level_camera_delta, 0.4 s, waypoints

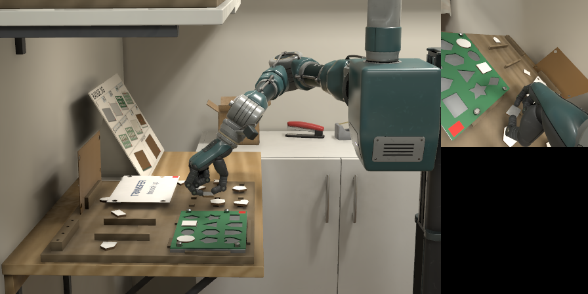R -38 518 1713, 0 100 1, -96 1 -26, 11, tips 17 29 107, 18 64 108, 7 45 62, -10 42 56, -22 42 51. Base. Camera 571, 0 23 97, 100 1 0

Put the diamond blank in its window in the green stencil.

R468504424499438500489t500506497i501494497m500499500r500500500l500500500 B500500500
